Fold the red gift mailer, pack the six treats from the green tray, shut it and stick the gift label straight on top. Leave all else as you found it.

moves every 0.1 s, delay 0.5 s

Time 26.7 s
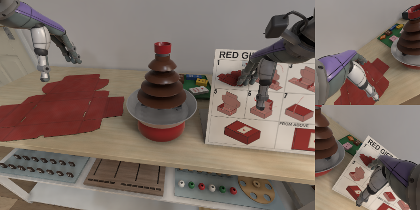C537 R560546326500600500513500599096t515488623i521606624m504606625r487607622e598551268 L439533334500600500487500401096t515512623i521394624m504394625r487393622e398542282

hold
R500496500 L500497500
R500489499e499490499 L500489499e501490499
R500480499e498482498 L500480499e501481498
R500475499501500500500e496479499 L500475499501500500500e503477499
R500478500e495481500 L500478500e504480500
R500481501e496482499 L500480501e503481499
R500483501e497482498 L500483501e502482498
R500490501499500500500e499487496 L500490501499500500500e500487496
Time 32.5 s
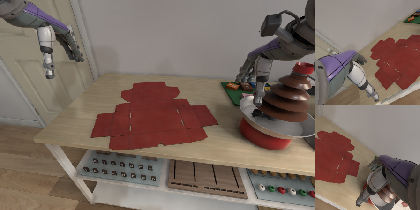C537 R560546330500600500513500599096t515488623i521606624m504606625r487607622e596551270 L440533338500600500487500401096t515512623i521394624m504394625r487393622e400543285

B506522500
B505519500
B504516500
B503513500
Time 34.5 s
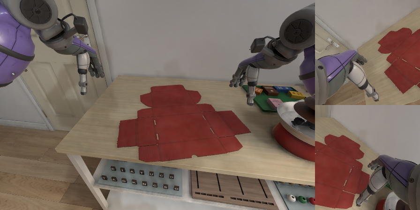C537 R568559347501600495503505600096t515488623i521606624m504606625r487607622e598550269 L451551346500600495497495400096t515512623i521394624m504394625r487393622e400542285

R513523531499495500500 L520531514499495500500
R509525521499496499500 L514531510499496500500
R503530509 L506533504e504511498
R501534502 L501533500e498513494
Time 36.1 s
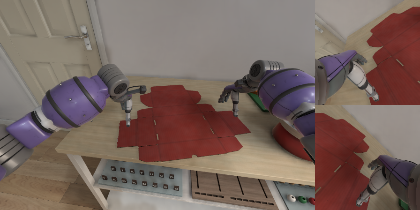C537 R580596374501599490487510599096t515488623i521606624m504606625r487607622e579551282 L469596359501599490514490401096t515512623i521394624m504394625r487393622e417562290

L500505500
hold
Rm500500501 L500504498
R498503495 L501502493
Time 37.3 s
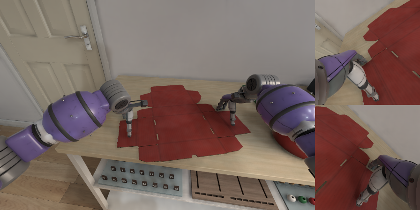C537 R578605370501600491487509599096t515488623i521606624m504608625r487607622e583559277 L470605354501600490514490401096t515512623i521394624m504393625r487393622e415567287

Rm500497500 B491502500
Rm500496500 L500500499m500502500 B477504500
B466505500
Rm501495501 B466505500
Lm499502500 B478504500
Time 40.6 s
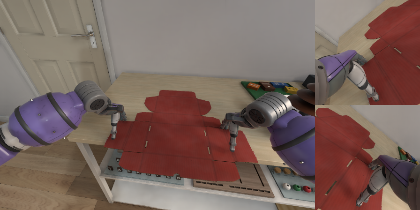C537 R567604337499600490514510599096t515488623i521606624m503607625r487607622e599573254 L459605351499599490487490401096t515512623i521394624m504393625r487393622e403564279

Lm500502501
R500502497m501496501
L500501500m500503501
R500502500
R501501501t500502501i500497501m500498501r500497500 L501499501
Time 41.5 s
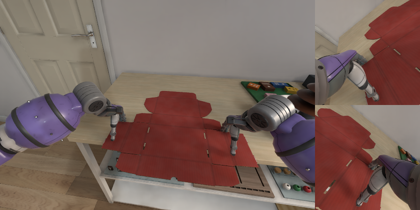C537 R566604334499600490514510599096t515488623i521606624m505606625r487607622e600574252 L459604350499600490487490401096t515512623i521394624m504393625r487393622e402564278

R520483509503497500500t500495499i500499500m500498500r500498500 L542501475508504499500e508509501
R517480510506495500500t500497498i500497500m500493500r500495500 L542502476507504499500
R511475520506495499500t500502498i500498499m500489500r500495500 L542504482505503499500
R504471531504496499500t500501499i500498500m500489500 L542506488
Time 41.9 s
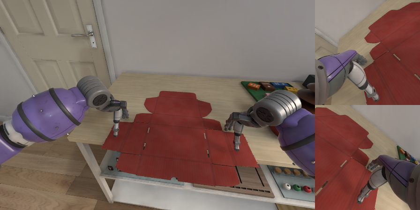C537 R571602336499599489514511598089t515496624i521596625m504605625r488597622e602571252 L463600352499600490486490401096t515512623i521394624m504396626r487393622e405563281

R501469538503497500500t500503500m500495500 L543506491501500499500
R500469537503497500500t500506500i500496500 L539506492501500500500
R500467537504497500500t501522500i500488500m500496500 L525507494
R500467538504497499500t500502500i500499500m500498500 L509508498
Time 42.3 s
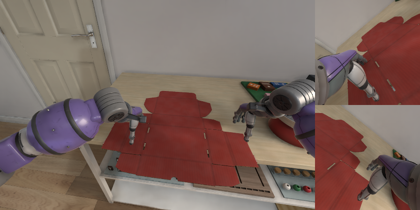C537 R579594341499600494509506599082t515499625i521591626m504600625r488593622e604567253 L481601343500600501480501402096t515512623i521394624m504394625r487393622e409567283

R500469537503498499500t500494500i500505500 L500509500
R498471538503498500500 L499508500501501499500
R491485540504498500500 L499503498507500499500e492502495
R484499540 L499500496514500498500
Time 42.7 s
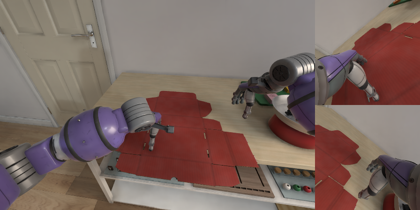C537 R580582355499600498505502600073t515503625i521590626m504592625r488591622e598561265 L497603339500600503480503402096t515512623i521394624m504394625r487393622e422573287

R487504526502501499500 L498499495517500498500
R494502510 L498499495518500498500t501498501m500499500
L499500494518500498500
L499500494518500497500t500497501
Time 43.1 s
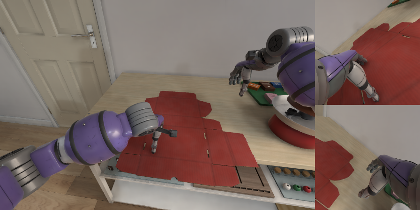C537 R579567374499600503500497600071t515504625i521590626m504590625r488591622e587548278 L499606339501600505479505402096t515514623i521394624m504394625r487393622e424574287

L498500495518500497500
R498502501 L498501495518500498500t501497501m501500500e491509487
R490507503499500500500 L499502497511500499500e495505492
R481512505498500500500 Lm500501500
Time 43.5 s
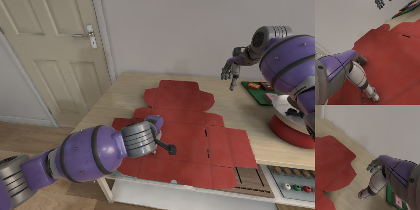C537 R575568383500600505500495600073t515503625i521591626m504590625r488591622e576540285 L499603338504596529480529406096t515514622i521394624m504394625r487393622e420577283

R476514507498500500500 L499504502502500500500t501497501m500501501
R476514506498500500500
R481512503498500500500 Lt502496501
R487511500497500500500 L499504502m500501500
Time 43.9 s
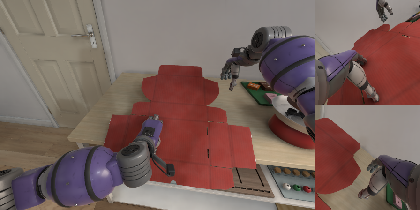C537 R575569383500600505501495600073t515503625i521591626m504590625r488591622e577541285 L499602336507586551481551416096t515513623i521394624m504393625r487393622e416581277

R493508495496500500500
R496504492496500500500 Lt502496502
R498502493i501498500 Lt502495502
R498502497499499500500
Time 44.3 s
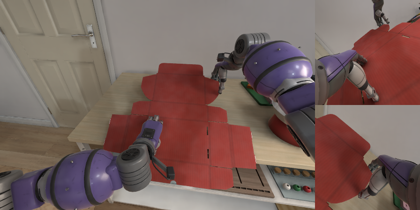C537 R565574385500600502500498600073t515503625i521591626m504590625r488591622e570541287 L499602336507585552481552417096t514513623i521394624m504393626r487393622e416581277

Ri501496501 Lt503493502
Ri502495501 Lt504493502
L499503503499500500500t504492503
R498502499 L499505505493500501500m499499500
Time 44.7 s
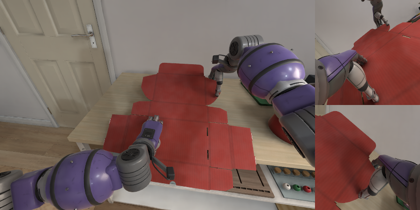C537 R562577383500600497501503600074t515503625i520594625m504590625r488591622e568543288 L499602336507585552481552417096t514514622i521394624m504394625r487393622e416581277

R498502498499499500500i501495501 L500506508488499502500t504492503
R499503498 L500507509485499502500t504491503
R498503498i501495501 L500508508483500502500
R498503498499499499500 L500509508482500502500t505490503e507489513
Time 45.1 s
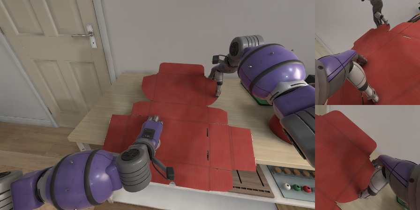C537 R562577382500600497501503600074t515503625i520593625m504590625r488591622e569543287 L499602335507585552481552417096t514514622i521394624m504394625r487393622e416581276

R498502498 L500509507483499502500
R499502498499499500500i501497500 L500509506485499502500
R500500496 L500510505487500502500
R498487488499500500500 L500510504487500502500
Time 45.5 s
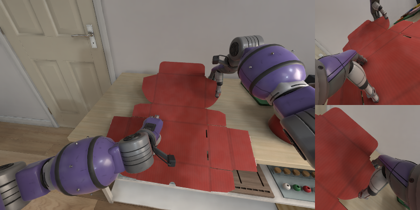C537 R562577382499600496501504600073t515503625i521591626m504590625r488591622e569543287 L499603337505594534480535408096t514514622i521394624m504394625r487393622e418579280

R496473478498500500500i501500500 L500510503489499502500t503491502
R496468470e526502489 L500509502493499501500
R495471465i500501500
R494477461500499500500 Lt500498501m501499501
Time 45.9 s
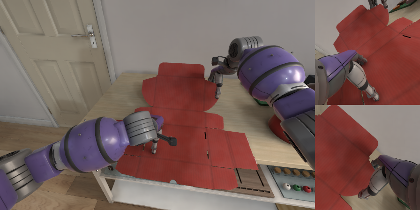C537 R562578380500600495500505600071t515503625i521588626m504590625r488591622e570544287 L499605338502599511479511403096t516512623i521394624m504393625r487393622e422575285

R494481459501499500500 Lt500499500
R495485457501498501500 Lt499499500
R496489458501496501500i499499500 Lt499500499m501498501
R497494464501495500500 Lt498501499
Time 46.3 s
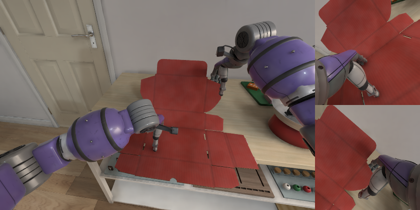C537 R560569372500600494501506600072t515503625i522589626m504590625r488591622e577546284 L500606339500600501479501402096t518506624i521394624m503394625r487393622e425573288

R498498473501496500500 Lt498502499
R499501486500497501500 Lt498501499m501497501
R501501499i500498500
R502503514499501500500 Lt498500500
